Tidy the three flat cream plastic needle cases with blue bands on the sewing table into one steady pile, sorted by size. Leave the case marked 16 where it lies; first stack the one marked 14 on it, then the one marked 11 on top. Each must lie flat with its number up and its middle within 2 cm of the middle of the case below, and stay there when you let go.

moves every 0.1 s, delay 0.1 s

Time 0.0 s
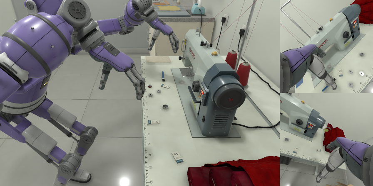C533 R486577373500600500596500473096t515488623i521606624m504606625r487607622e416560327 L528587476500600500404500527096t515512623i521394624m504394625r488393622e481576544

hold
Lm500502500
Li498500500m500519499r500511501
Li496500500m500544485r500542494
Li495500500m501556462r502564467
Lm502543456r503553448
Li498500500m502520467r503526454
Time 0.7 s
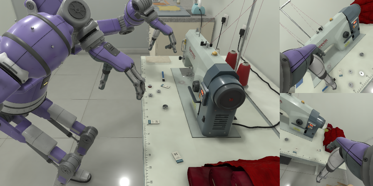C533 R486577373500600500596500473096t515488623i521606624m504606625r487607622e416560327 L528587476500600500404500527077t515512623i517395624m505446601r488448605e481576544

Lm501505486r501503475
Lm501501493r500500491
Li500501500m500500495r500500496
L499502496t500494501i499506501r500500498
L498505490500499500500t500489501i499511501
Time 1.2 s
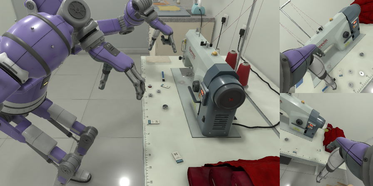C533 R486577373500600500596500473096t515488623i521606624m504606625r487607622e416560327 L528587475500600500404500527069t515511623i516397624m506457574r490460566e481576544

L497510481500498500500t500488501i500514499
L495515472500496500500t500489499i500514493
L493520463500495500500t500490494i500513486
L491524457500495500500t500488486i501510484
L491525455500495500500t500489484i500503492
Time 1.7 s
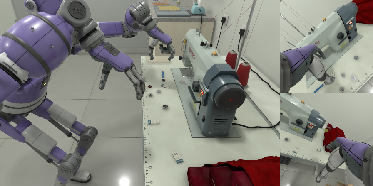C533 R486577373500600500596500473096t515488623i521606624m504606625r487607622e416560327 L525594462500600500402500521042t515494621i515418615m506457574r490460566e487579536

L491524455500495500500t500493492i500501498e517502464
L491525453500494500500t500495500i501506497m500500499r500500498e516498462
L491524454500494500500t500500499i500502498m500500501r499500500e514495461
L491525455500495500500t500499499i500502500m501500500r500500499e511498459
L492526455500495499500t500501496i499497500m500500501r500500501e509501457
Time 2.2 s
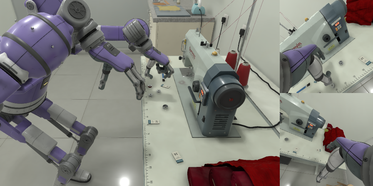C533 R486577373500600500596500473096t515488623i521606624m504606625r487607622e417560327 L520607438500600500401500511029t516484610i516424607m506457574r490460565e495581515

L492526456499495499500i500498500e507498459
L492524460499495500500e504500461
L493522465499496500500t500500499
L494522469500497500500
L495520473500498500500
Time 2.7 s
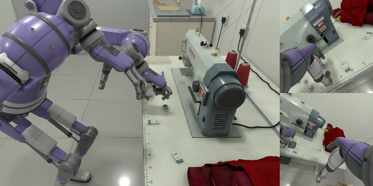C533 R486577373500600500596500473096t515488623i521606624m504606625r487607622e417560327 L515622415500600500400500502031t516485607i516421608m506457575r490460566e498583490

L496518479
L496516484499499500500
L497513487
L498510491
L499507495
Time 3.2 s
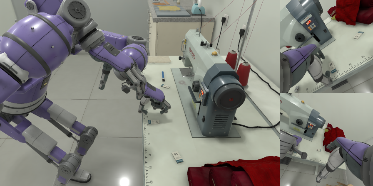C533 R486577373500600500596500473096t515488623i521606624m504606625r487607622e417560327 L513630406500600500400500500031t516485607i516421608m506457575r490460566e496587482

L500503497
hold
hold
L500501500
L500505499
L501509499
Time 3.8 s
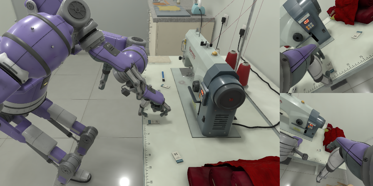C533 R486577373500600500596500473096t515488623i521606624m504606625r487607622e417560327 L513631405500600500400500500031t516485607i516421608m506457575r490460566e496588481

L501513499e499503499
L501515499
L500512499
L500509500
L500506500
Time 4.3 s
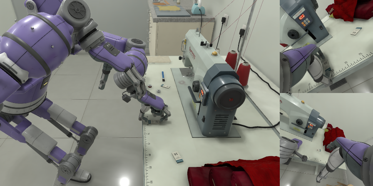C533 R486577373500600500596500473096t515488623i521606624m504606625r487607622e416560327 L514637405500600500400500500031t516485607i516421608m506457575r490460566e495590481

L500506500
hold
hold
hold
Lt501495499i501505500
hold
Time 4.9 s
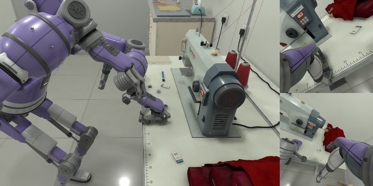C533 R486577373500600500596500473096t515488623i521606624m504606625r487607622e416560327 L514638405500600499400500500030t516484607i516422608m506457575r490460566e495591481

hold
Lt500496500i500505500
Lt500499500i500502500m500500499
Lt500498500i500504499m500500497r500500497
L500501501
L500498501t500496499m500500497r500500497
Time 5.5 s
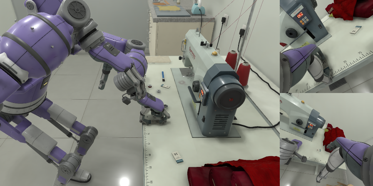C533 R486577373500600500596500473096t515488623i521606624m504606625r487607622e416560327 L514638405500600499400500500025t516481606i516426607m506456573r490460565e495591481

L500495501m500500497r500500497
L500492500
L500490500m500500497r500500497
L499490500
L500491500m500500497r500499497
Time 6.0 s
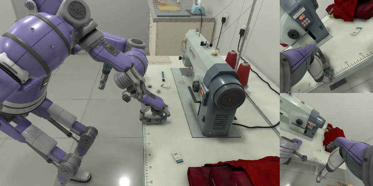C533 R486577373500600500596500473096t515488623i521606624m504606625r487607622e416560327 L514636405500600500400500500024t516480606i516426607m506456569r490460561e495590481

L500493500
L500495500m500500497
hold
hold
hold
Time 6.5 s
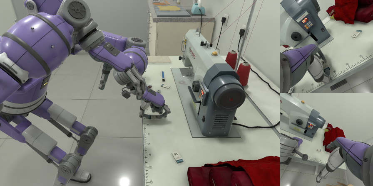C533 R486577373500600500596500473096t515488623i521606624m504606625r487607622e416560327 L514632405500600500400500500024t516480606i516426607m506456565r490459558e496588481

L501500496500502500500m500499500r500499499
L503500492500505500500
L505500487500510500500
L507500484500514500500e501493497
L508500480500517499500
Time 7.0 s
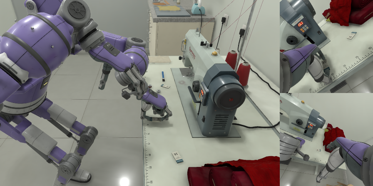C533 R486577373500600500596500473096t515488623i521606624m504606625r487607622e416560327 L516632400500600500401500514025t516480606i516426607m506456565r490458557e496587479

L509499478500518499500
L509499476500519500500
L509499476499519500500
L509499476499519500500
L509499477499519500500
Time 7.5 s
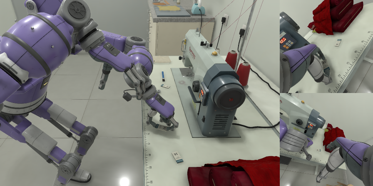C533 R486577373500600500596500473096t515488623i521606624m504606625r487607622e417560327 L520632388500600500411500546025t516480606i516426607m506456565r490458557e495586475

L509499477500519500500
L509500477500519500500
L509500477499519500500
L509500477499518500500e495495483
L509500477500518500500e493491479
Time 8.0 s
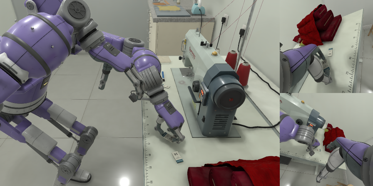C533 R486577373500600500596500473096t515488623i521606624m504606625r487607622e417560327 L524632376499600500430499572025t516480606i516426607m506456565r490458557e493585469

L509499477500518499500e491490475
L509499478499517499500e489494472
L510500478499515499500
L508505481500511500500
L506510484500508500500
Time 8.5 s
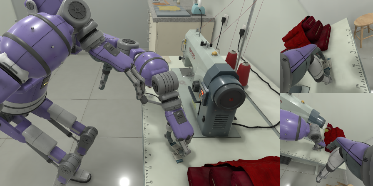C533 R486577373500600500596500473096t515488623i521606624m504606625r487607622e417560327 L529632363499600500456500590025t516480606i516426607m506456565r490458557e485582451

L504512491
L502511497500501499500
L502509501
L501507500
hold
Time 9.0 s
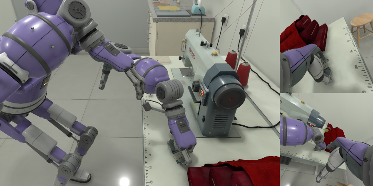C533 R486577373500600500596500473096t515488623i521606624m504606625r487607622e416560327 L530637361500600500459500591025t516480606i516426607m506456565r490458557e479582444

hold
L500502501500500500500
hold
hold
Lt500498500
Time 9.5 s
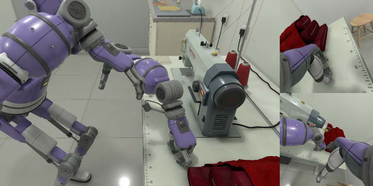C533 R486577373500600500596500473096t515488623i521606624m504606625r487607622e416560327 L530637361500600500459500591025t516480606i516425607m506456565r490458557e479583444

L500501500t500499500i500501500
L500500500t500501500i500499500
L500499500t499501500i500498500
L501494501t499502500i500497500
L501489502t499505503i499496503m500501502r500501502
L501483510500497500500m500501505r500501505
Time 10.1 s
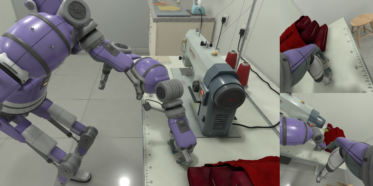C533 R486577373500600500596500473096t515488623i521606624m504606625r487607622e416560327 L530635361500600500459500591029t515483607i516423608m506456565r490458557e480582445

L501482521500495500500i499498502m500501507r500501505
L501488536500493500500m500500506r500501506
L500496547500492501500m500500504e529499561
L500501551500491501500m500500503r500501503
L501502553500491501500r500500502
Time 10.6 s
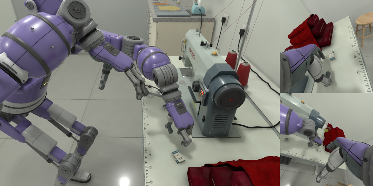C533 R486577373500600500596500473096t515488623i521606624m504606625r487607622e416560327 L531630380501600500447501585032t515486609i515421610m506457573r490460565e495581472

L501502552500491501500
L501501552501491501500e506499551
L501501553501491501500e503497550
L501501551500492501500
L502501553500491500500
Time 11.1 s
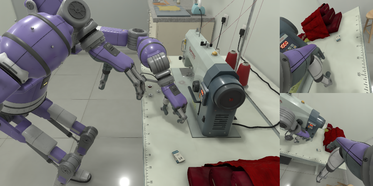C533 R486577373500600500596500473096t515488623i521606624m504606625r487607622e416560327 L532630405500600500435501576032t515486609i515421610m506457574r490459566e498581494

L501501551501491500500
L501501552501491501500e490498545
L502501551500492501500e488496543
L502501551500492501500
L501501550501492500500
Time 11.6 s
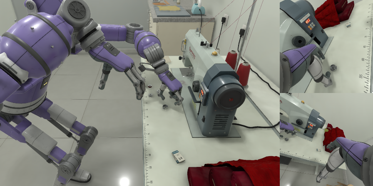C533 R486577373500600500596500473096t515488623i521606624m504606625r487607622e416560327 L533631432500600499424501565032t515486609i515421610m506457574r490459566e494581520

L501501551501491500500
L501501551500492501500
L501501547500494501500e479494533
L501501542501496500500
L501500537501497500500
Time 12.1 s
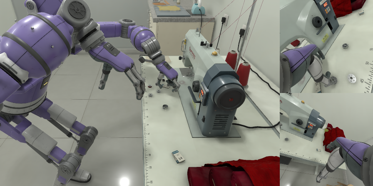C533 R486577373500600500596500473096t515488623i521606624m504606625r487607622e416560327 L533631461500600500416500554032t515486609i515421610m506457574r490459566e482580543

L501500533
L501500526500499500500
L500501521
L500501516
L500500512
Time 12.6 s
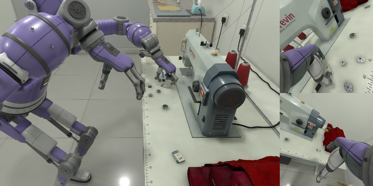C533 R486577373500600500596500473096t515488623i521606624m504606625r487607622e416560327 L534631473500600500415500552032t515486609i515421610m506457574r490459566e475579550

L501500506
hold
hold
hold
L500504500
L500509500
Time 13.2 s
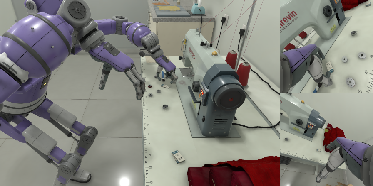C533 R486577373500600500596500473096t515488623i521606624m504606625r487607622e416560327 L534632476500600500415500552032t515486609i515421610m506457574r490459566e473579552

L500512500
L500513500
L500512500
L500508500
L500506501
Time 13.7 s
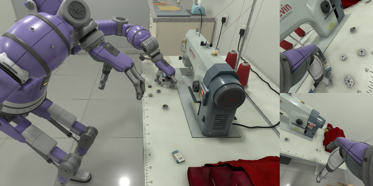C533 R486577373500600500596500473096t515488623i521606624m504606625r487607622e416560327 L534637475500600500415500552032t515486609i515421610m506457574r490459566e473580552

L500505501
hold
hold
Lt501497498i500503498
Lt501495498i501505498
hold
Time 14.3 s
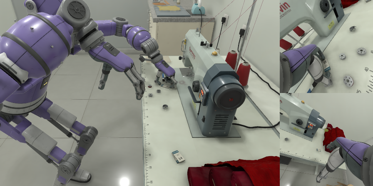C533 R486577373500600500596500473096t515488623i521606624m504606625r487607622e416560327 L534638476500600500415500552030t515484608i516422608m506457574r490459566e473581552

L500503500t501495499i501505500
Lt501495500i500505501
Lt501499500i500500501
Lt500499500i500502500m500500499r500500499
Lt500497499i500503499m500500497r500500497
hold
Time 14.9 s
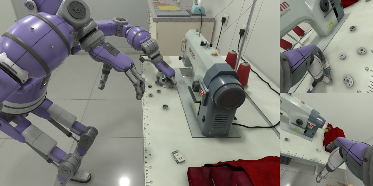C533 R486577373500600500596500473096t515488623i521606624m504606625r487607622e416560327 L534638475501600500415501552025t516481607i516426607m506457574r490459566e473581552

L500499500t500496499i500504499m500500497r500500497
L500496500m500500497r500500497
L500493500m500500497
L500491501i501504499m500500497r500500497
L500490500
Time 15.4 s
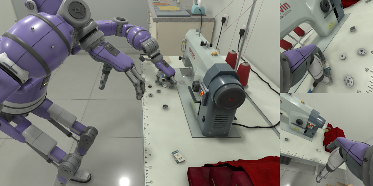C533 R486577373500600500596500473096t515488623i521606624m504606625r487607622e416560327 L534637476500600500415500552024t516480606i516426607m506457569r490459561e473580552

L500490500m500500497r500499497e500493501
L500492500
L500494500
L500497500m500499498r500499499
hold
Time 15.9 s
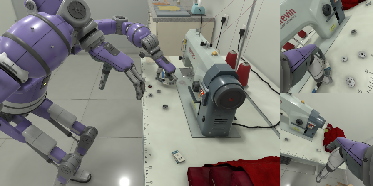C533 R486577373500600500596500473096t515488623i521606624m504606625r487607622e416560327 L534633476500600500415500552024t516480606i517426607m506457566r490458558e473578552

hold
L500500492
L499499482500502500500
L499499470500504500500
L499499461500506500500
